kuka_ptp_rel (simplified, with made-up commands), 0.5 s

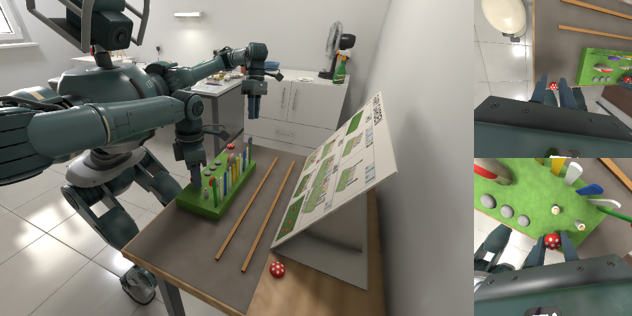R joints 110 29 -100 116 -74 82 -141, 362 -66 57, 0 1 -100, 72 -70 0, 30. L joints 121 70 -101 116 -67 86 -140, 395 261 131, 11 -26 -96, -13 -96 24, 24. Torso joints 235. Base. Camera 671 -448 432, -37 76 -54, 90 44 0

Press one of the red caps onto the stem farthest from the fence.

R: PTP_REL {A1 0.16, A2 0.02, A3 0.23, A4 0.03, A5 0.08, A6 0.05, A7 0.01}
R: GRIP(45.3)
